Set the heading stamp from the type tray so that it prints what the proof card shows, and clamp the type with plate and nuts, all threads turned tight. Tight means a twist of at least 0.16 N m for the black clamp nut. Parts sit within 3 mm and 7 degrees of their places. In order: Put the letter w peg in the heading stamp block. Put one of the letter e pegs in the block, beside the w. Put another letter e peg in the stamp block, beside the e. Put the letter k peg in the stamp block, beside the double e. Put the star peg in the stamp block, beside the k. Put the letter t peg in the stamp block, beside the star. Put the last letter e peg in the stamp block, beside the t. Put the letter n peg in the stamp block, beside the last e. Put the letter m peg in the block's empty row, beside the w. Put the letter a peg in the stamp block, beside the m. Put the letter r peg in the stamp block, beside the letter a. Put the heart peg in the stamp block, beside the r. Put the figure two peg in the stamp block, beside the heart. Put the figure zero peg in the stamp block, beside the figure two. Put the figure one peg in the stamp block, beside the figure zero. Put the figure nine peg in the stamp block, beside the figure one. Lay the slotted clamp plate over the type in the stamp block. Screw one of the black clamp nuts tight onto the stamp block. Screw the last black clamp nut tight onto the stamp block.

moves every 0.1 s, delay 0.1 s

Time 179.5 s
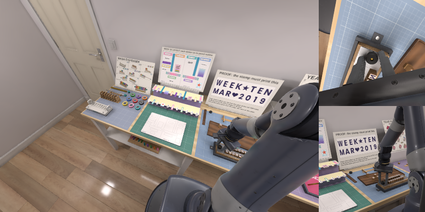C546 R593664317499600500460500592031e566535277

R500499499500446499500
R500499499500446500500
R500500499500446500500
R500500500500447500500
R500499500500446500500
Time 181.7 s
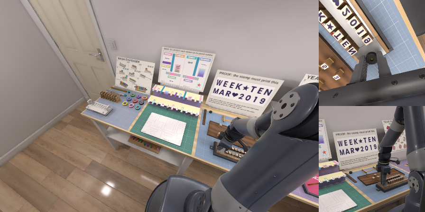C546 R593664317500600500428500431023e566535277

R500500499499548500500
R500500499500549500500
R500500499500549501500
R500500500500550501500
R500500500500549500500
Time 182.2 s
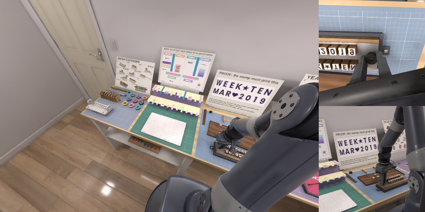C546 R593664317500600500401500516023e566535277

R500500500500549500500
R500500499500549500500
R500500499500548500500
R500500499500549501500
R500500499500549501500
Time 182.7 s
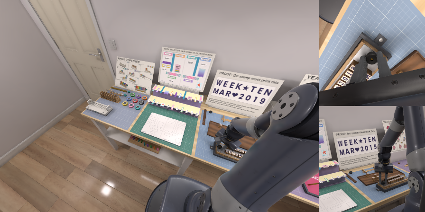C546 R593664317500600500453500588023e566535277

R500500500500549500500
R500500500500548500500
R500500500500543500500
R501500499500536500500
R500500499500533500500
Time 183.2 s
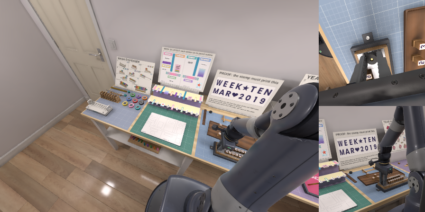C546 R593664317500600500539500592023e566535277

R500500500500532500500
R500500500500533500500
R500500499500533500500
R500500499500534500500
R500500499500531500500
